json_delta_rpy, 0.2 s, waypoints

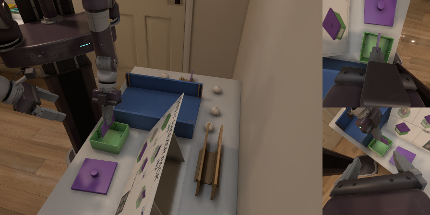R 355 -104 245, -4 68 -73, 100 1 -4, 94. L 370 42 120, 29 -27 -92, -69 -72 -1, 2. Base. Camera 1029 -83 751, -65 36 -67, 49 87 -2

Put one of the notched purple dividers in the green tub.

{"right": {"position": {"x": 0.1, "y": 1.1, "z": 0.1}}, "left": {"position": {"x": -1.9, "y": -7.3, "z": -10.7}, "rotation": {"roll": 0.0, "pitch": 1.1, "yaw": -2.5}, "grip": 0.00}, "base": {"forward": 0.3, "left": -0.3, "turn_left": 0.0}}
